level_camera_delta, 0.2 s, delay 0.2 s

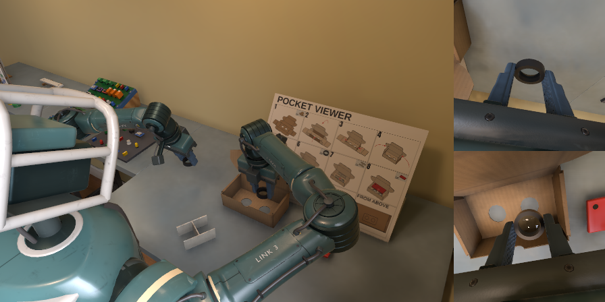R 57 657 691, 9 99 11, 82 -1 -57, 38. L -160 623 810, 23 92 32, -83 1 56, 37. Base. Camera 744, -4 60 80, 100 7 0

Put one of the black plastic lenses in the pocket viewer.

R504518504500500500491 L501500500500500500493
